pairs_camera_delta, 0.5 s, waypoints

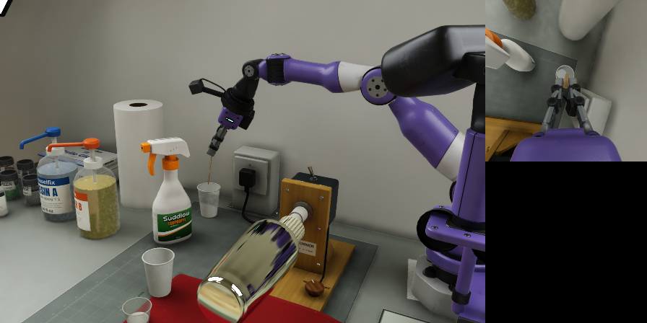R -65 -32 1032, -44 72 54, 13 -55 83, 8. Camera 507, 2 -94 -35

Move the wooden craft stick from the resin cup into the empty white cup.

position x=-1 y=+62 z=+23 rotation rx=+0.7 ry=-0.8 rz=+1.5 grip=-8
